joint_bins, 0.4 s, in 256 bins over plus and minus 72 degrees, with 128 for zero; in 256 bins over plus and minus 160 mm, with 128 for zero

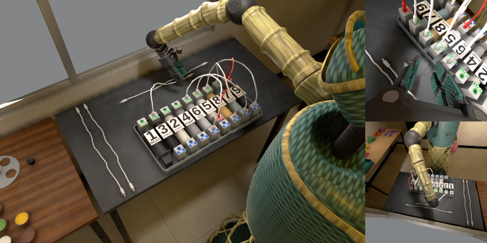R joints 101 24 29 62 -46 -85 -2, 800 -385 149, -55 -16 -82, -30 95 1, 36. Torso joints 823. Base. Camera 138 497 1295, 34 -47 -82, -80 -61 2

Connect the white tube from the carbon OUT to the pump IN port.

116 115 115 108 107 116 86 92 128 128 128 128
